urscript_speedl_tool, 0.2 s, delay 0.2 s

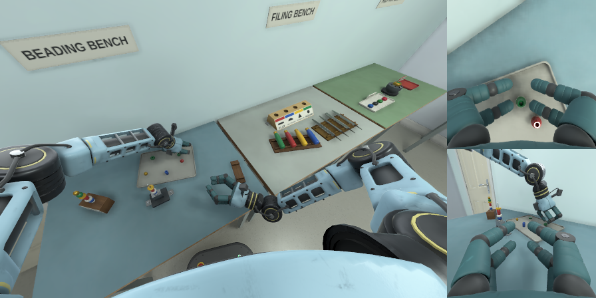R -42 522 229, -93 0 37, 37 1 93, 18, tips 19 -17 132, 19 17 131, -19 17 131, -19 -17 131. L -219 595 454, 6 91 42, 99 0 -14, 23, tips 19 19 109, 19 -19 109, -19 -19 109, -19 19 109. Base. Camera 620, 0 79 61, 100 0 0

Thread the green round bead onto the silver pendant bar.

speedl(in_tool([0.000, 0.000, 0.000, 0.00, 0.00, 0.00]), a=5) # right
rq_move(211) # right
set_thumb([0.000, 0.000, 0.000]) # right
set_index([0.000, 0.000, 0.000]) # right
set_middle([0.000, 0.000, 0.000]) # right
set_ring([0.000, 0.000, 0.000]) # right
speedl(in_tool([-0.003, -0.002, 0.008, 0.00, 0.00, 0.00]), a=5) # left
rq_move(232) # left
set_thumb([0.000, -0.011, 0.000]) # left
set_index([0.000, 0.009, 0.000]) # left
set_middle([0.000, 0.009, 0.000]) # left
set_ring([0.000, -0.009, 0.000]) # left
set_base([0.000, 0.000, 0.00])
